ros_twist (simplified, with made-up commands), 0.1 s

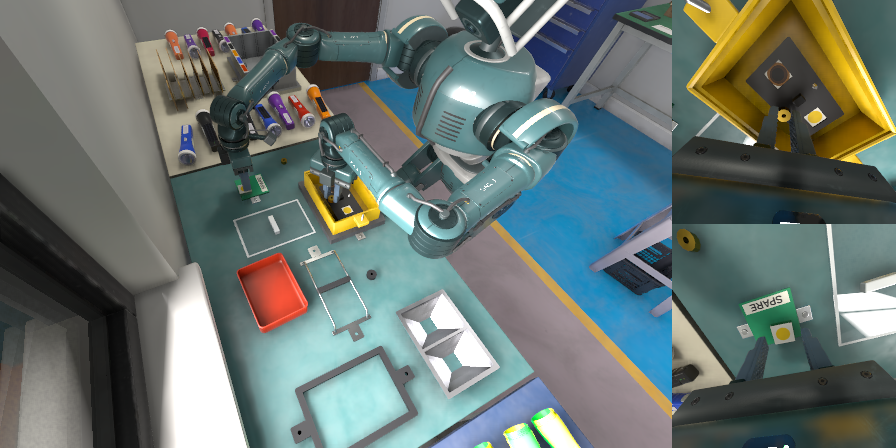R 597 -142 53, 0 -1 -100, 7 100 -1, 47. L 402 4 50, 1 0 -100, -58 82 0, 18. Base. Camera 677 506 690, -30 -52 -80, -90 44 5

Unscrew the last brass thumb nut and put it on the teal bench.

right_twist: {linear: {x: 0.000, y: 0.000, z: 0.000}, angular: {x: 0.00, y: 0.00, z: 0.00}}
right_gripper: {position: 0.047}
left_twist: {linear: {x: 0.003, y: 0.000, z: 0.000}, angular: {x: 0.02, y: -0.03, z: 1.98}}
left_gripper: {position: 0.000}
cmd_vel: {linear: {x: 0.000, y: 0.000}, angular: {z: 0.00}}
